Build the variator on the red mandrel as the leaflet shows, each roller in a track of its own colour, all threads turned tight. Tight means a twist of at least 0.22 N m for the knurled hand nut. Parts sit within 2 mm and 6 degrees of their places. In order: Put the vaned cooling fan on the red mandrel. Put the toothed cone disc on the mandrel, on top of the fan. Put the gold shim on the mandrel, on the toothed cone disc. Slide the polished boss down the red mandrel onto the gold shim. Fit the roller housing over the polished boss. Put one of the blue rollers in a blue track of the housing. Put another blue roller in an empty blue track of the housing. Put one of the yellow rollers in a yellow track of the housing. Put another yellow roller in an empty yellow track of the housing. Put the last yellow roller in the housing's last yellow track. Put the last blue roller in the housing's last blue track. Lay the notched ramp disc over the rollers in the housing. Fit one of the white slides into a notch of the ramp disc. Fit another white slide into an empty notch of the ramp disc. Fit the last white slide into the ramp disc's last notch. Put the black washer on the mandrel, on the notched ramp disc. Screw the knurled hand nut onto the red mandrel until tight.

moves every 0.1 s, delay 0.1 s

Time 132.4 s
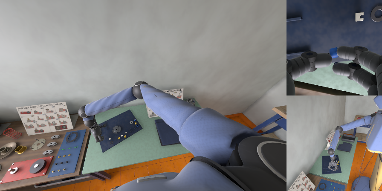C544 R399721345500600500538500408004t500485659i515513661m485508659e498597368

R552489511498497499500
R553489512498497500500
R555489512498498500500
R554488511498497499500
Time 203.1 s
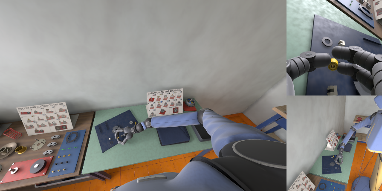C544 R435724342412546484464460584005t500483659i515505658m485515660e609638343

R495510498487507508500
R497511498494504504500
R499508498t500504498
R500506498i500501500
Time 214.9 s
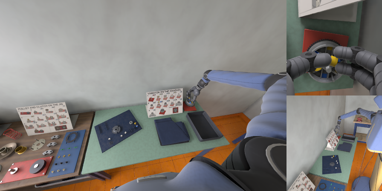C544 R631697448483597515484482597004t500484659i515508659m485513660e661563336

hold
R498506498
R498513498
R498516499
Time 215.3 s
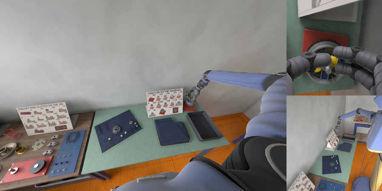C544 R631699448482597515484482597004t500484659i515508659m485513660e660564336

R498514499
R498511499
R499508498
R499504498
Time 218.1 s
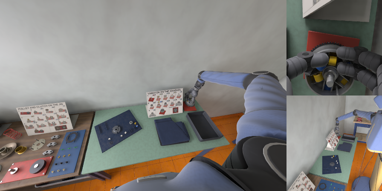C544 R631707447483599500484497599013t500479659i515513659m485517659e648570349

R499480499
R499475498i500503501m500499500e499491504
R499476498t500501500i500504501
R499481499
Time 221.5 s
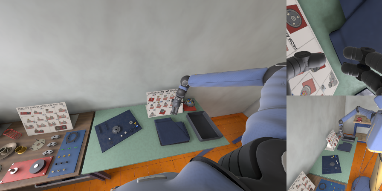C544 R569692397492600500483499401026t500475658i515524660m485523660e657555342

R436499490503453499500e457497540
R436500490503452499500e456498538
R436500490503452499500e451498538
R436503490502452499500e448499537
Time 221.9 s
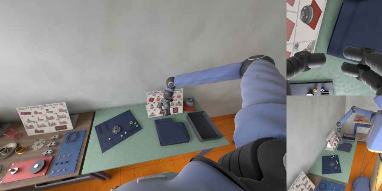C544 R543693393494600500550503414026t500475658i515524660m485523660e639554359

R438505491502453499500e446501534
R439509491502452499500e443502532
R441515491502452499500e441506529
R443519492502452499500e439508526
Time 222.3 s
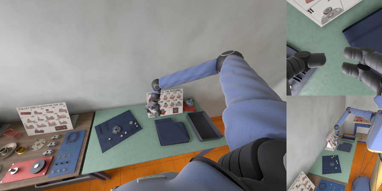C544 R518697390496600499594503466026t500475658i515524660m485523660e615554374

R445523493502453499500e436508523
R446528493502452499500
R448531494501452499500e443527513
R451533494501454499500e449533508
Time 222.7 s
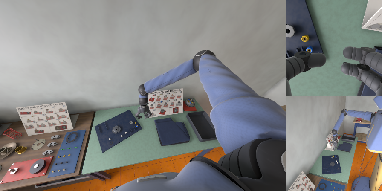C544 R495708387499600500594501534026t500475658i515524660m485523660e587557384

R456533495501459499500e449526506
R463527496501465500500e453516504
R471520497500473500500e463511502
R481513497500482500500e475506501
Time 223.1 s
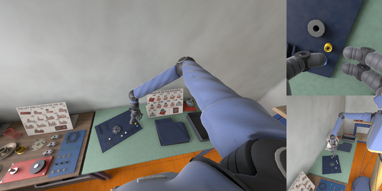C544 R478721385500600499561500580026t500475658i515524660m485523660e565567387

R490506498501491500500
R498501498501497500500
R500498499
hold
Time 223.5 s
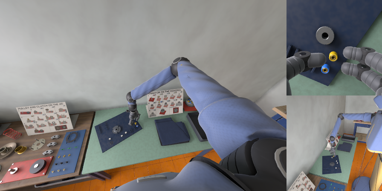C544 R475723385501600500550500586026t500475658i515524660m485523660e558568387

hold
hold
R499499499
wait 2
R500509499
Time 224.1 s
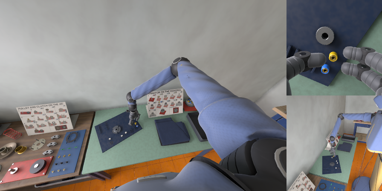C544 R475724385500600500551500586026t500475658i515524660m485523660e558568387

R500518499
R500521499
R499516500
R499509499
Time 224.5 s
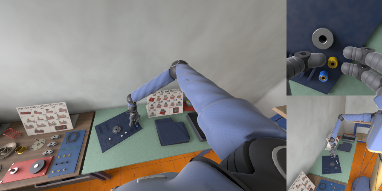C544 R475731385501600500551500586026t500475658i515524660m485523660e556572387

R500502499
Rt500500501i500500501
hold
Rt500505501i500497501m500497501
Ri500496501m500496501
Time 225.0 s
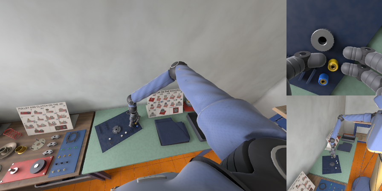C544 R475732385500600500551500586026t500475658i515523659m485523660e556574387

R500501499m500495500
Rt500504500i500495500m500495500
Ri500495500m500495500
Ri500495500m500495500
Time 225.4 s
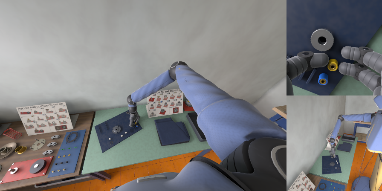C544 R475732385500600500551500586017t500480658i515520660m485518660e556574387

Rt500503500i500495500m500495500
Rt500503500i500495500m500495500
Rt500501500i500495500m500498500
Rt500499500i500495500m500501500
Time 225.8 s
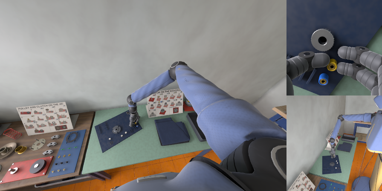C544 R475732385500600500551500586011t500481659i515515660m485515660e556574387

Ri500495500
Ri500495500m500501500
hold
Rt500501500i500501500m500499500
Rt500503500i500501500m500498500
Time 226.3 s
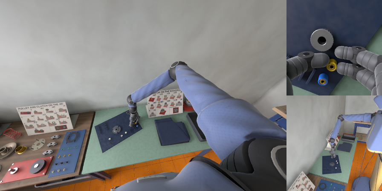C544 R475732385500600500551500586010t500480658i515509660m485515660e556574387

Rt500505499i500499499m500497499
R500499499501500501500t500505498m500496498
R501493498505500504500t500505498i500497499m500495498
R501485498511501507500
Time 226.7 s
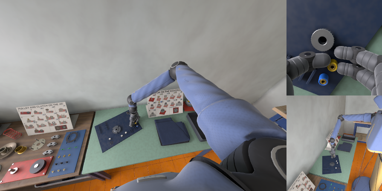C544 R475732385499600501551500586007t500482658i515509659m485515659e557574387

R495477501518505508500t500503499
R489475506524510508500m500496499e503495500
R482481510528514508500e482500501
R478488513531516510500t500504498m500495498e470515498
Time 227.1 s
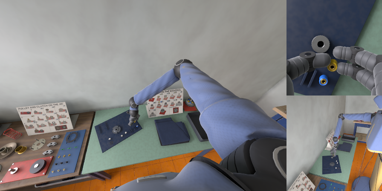C544 R472723388490595528560483578006t500483658i515507658m485515660e562570387

R476493515533517512500
R477497516535516514500t500505498i500499500m500494498
R478501516535514516500e462550487
R478506515534512517500e456548485
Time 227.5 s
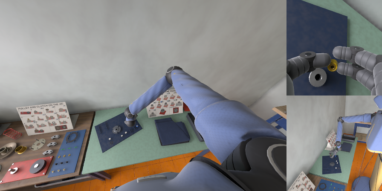C544 R463721396487571569580466550005t500483658i515507658m485515660e551581385

R480510512530510516500e452543483
R485514508523507513500e453532485
R490515505516503509500
R495513502508501504500
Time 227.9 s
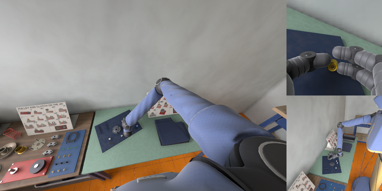C544 R456725402486539591592471527005t500483658i515506658m485515660e535599379

R498510500t500504498
Rt500503498m500495498
hold
Rt500504498m500494498
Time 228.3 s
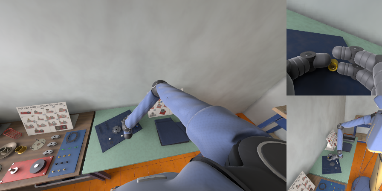C544 R455728403485534593592471525005t500483658i515506658m485515660e529602377

Ri500499500
Rt500502499m500496499
Rt500501500i500501500m500499500
Rt500498500i500502500m500501500
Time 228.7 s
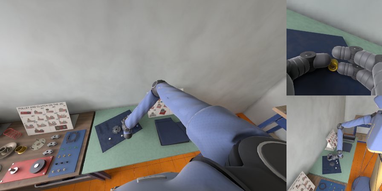C544 R455728403485535593592471525005t500483658i515506658m485515660e529602377

Rt500497500i500504500m500502500
Rt500495500i500505500m500503500
Rt500491501i500511501m500507500
Rt500489501i500513501m500508499
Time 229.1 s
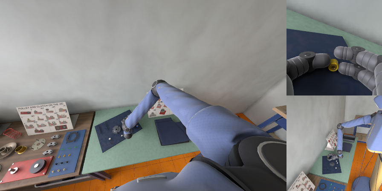C544 R455728403485535593593472525009t500482657i515510658m485518660e528602377

Rt500489502m500504500
Rt500489502i500506501
Rt500490503i500503501m500499500
R498498498499500499500m500499500
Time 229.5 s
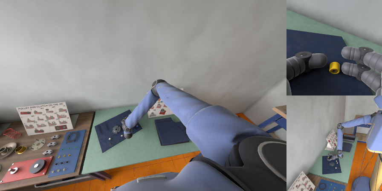C544 R455728403485535593593472526024t500476657i515521659m485524660e528601377

R498490498494501500500t500491504
R499485499489503504500
R501487499484507512500t500503500
R502493498480513519500t500507499
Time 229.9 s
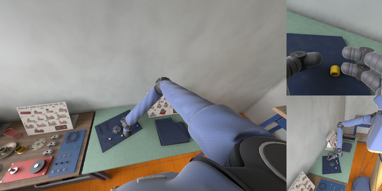C544 R456724403486544589594479526033t500468660i515522660m485523660e534598379

R502496498477518523500t500508498
R502496498475521525500e567524491
R501496499474524525500e549519491
R500495499473527524500e534519489
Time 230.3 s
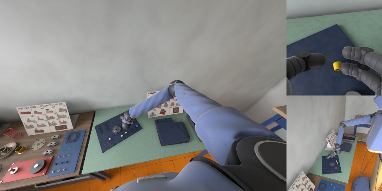C544 R456723402489567573599516500025t500475659i515522660m485523660e558604378

R499495499473530521500e524524486
R501497499474532518500e517527485
R502497500474534515500
R502497500474536513500
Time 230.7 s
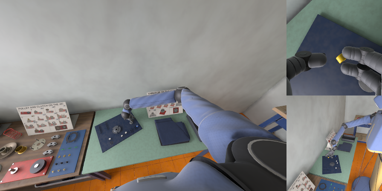C544 R457723401493588547580533450024t500476658i515522660m485523660e569614373

R501496500475537509500e486502501
R501497499477536506500e478480513
R499496500480533503500e475465520
R500497500483527501500e477466518
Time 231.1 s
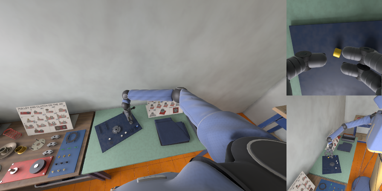C544 R457722401497599517539517409024t500476658i515522660m485523660e565615372

R500497499487520499500e479472514
R501497500491513499500e485481509
R500498500495507499500
hold
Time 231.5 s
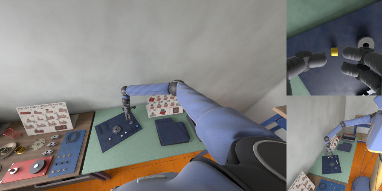C544 R458722400500600501514501401024t500476658i515522660m485523660e559603378

hold
hold
R501501499500496500500
R502504499500493500500
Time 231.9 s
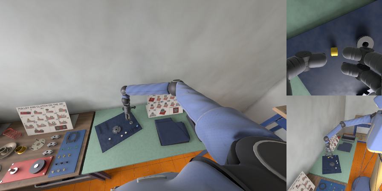C544 R458722400500600500513500401024t500476658i515522660m485523660e558602378

R503507500500492500500
R503510500500492500500
R502512499501495500500
R500513498
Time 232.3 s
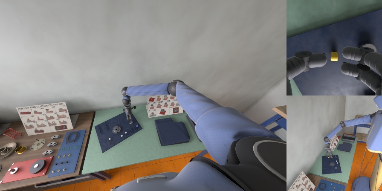C544 R459726401500600499524499403024t500476658i515522660m485523660e558603378

R499508498500499500500
R500503499
hold
hold
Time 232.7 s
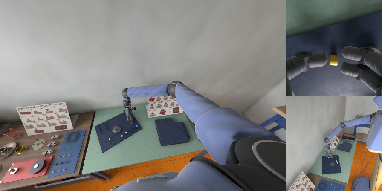C544 R459729401500600500526499403024t500476658i515522660m485523660e557605377

hold
hold
Rt500503500i500495500m500495500
hold
Rt500503500i500495500m500495500
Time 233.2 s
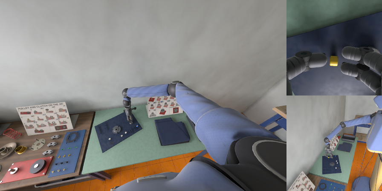C544 R459729401500600500526500403021t500477659i515521660m485521660e557605377

Rt500504500i500495500m500495500
Ri500495500m500495500
Rt500504500i500495500m500495500
Rt500504500i500495500m500495500
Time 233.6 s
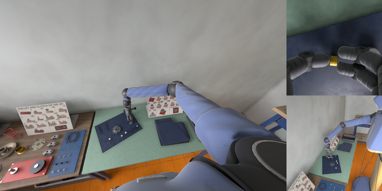C544 R459729401500600500526500403011t500481659i515515660m485515660e557605377

Rt500504500i500495500m500495500
Rt500501500i500495500m500499500
Ri500500499m500499499
Rt500502498i500500499m500497498
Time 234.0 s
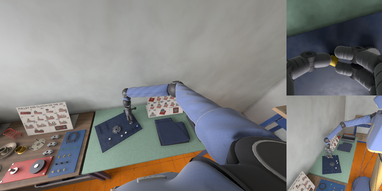C544 R459729401500600500526500403005t500483659i515509660m485513661e558605377

Rt500503498i500500499m500496498
R499496499
R499492499t500504498i500498499m500495498
R499488499
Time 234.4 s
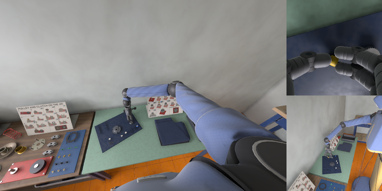C544 R459729401500600500526500403005t500484659i515509659m485513661e558605377

R500486499
R500488499
hold
hold
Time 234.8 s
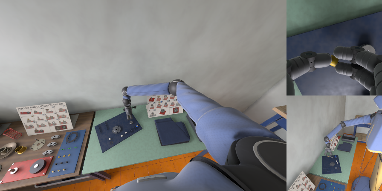C544 R459724401500600500526500403004t500484659i515508658m485513661e559602378

hold
R504490498
R512482496501499500500e512480507
R526477493501497499500e524470509
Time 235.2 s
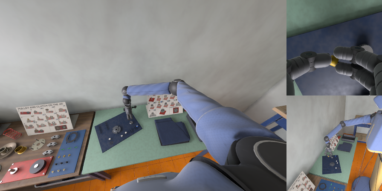C544 R461722400500600500526500403004t500484659i515508658m485513661e560602378

R539478490500495499500e535473506
R548477488500493499500e542471504
R551477488500493498500e542466503
R550477488499493498500e541470500
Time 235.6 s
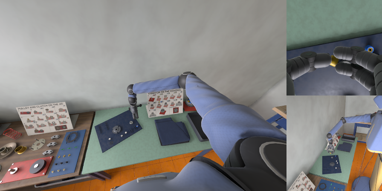C544 R477713397501600502533501406004t500484659i515508658m485513661e573589381

R551477488499493498500
R552478489499493498500
R553480491499494497500
R553483492499494497500
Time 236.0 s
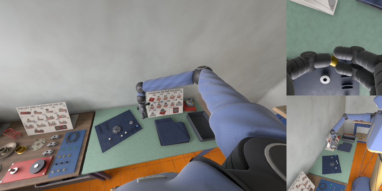C544 R499704393503600502542501409004t500484659i515508658m485513661e593578380

R555485493500493498500
R555487496500493498500e547486482
R556489498500493498500e544485481
R554491499499493497500
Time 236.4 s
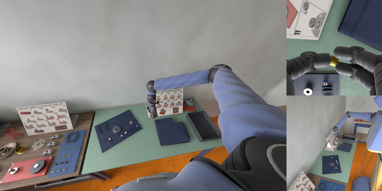C544 R521699391506600503551500414004t500484659i515508658m485513661e612572373

R556494500499493497500
R556495502500493498500
R556497503500494498500
R556497503500494498500e538490473
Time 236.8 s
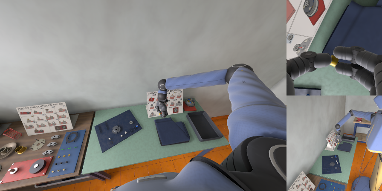C544 R545697392508600503559498420004t500484659i515508658m485513661e630567364

R555497503500494498500
R556497503500493498500
R556497503500493497500
R555497503500494497500
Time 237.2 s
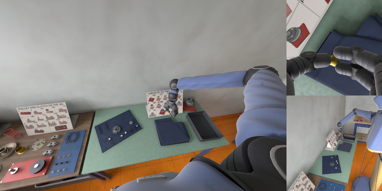C544 R568697394510599504567496426004t500484659i515508658m485513661e646564352

R555497503500494498500e530491470
R557497503500494498500
R555496504500493498500
R555497503500493497500
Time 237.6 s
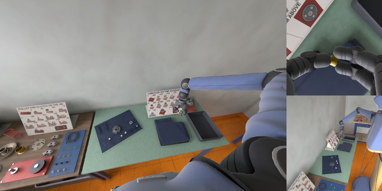C544 R592696396512599505573494432004t500484659i515508658m485513661e658560340

R555497504500494497500
R556497508500494498500
R553497513500493498500
R549498520500492497500
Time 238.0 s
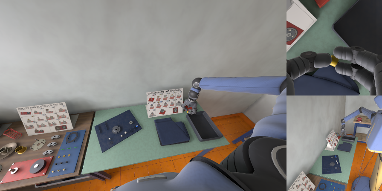C544 R615696400515599506579492440004t500484659i515508658m485513661e668559328

R545498528500492497500
R538498536500492497500
R532498544500492497500
R523498549500492497500
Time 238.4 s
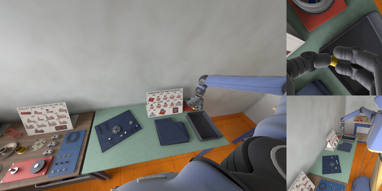C544 R633696413517598506586488449004t500484659i515508658m485513661e669559325

R516498552500493497500e475503534
R510498554500493497500
R507498555501493497500
R506499552501494497500
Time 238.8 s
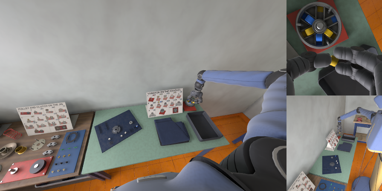C544 R640696435519598507590485459004t500484659i515508658m485513661e660560337

R505499547500495497500
R503498537500496498500
R502498526501497498500
R501498512
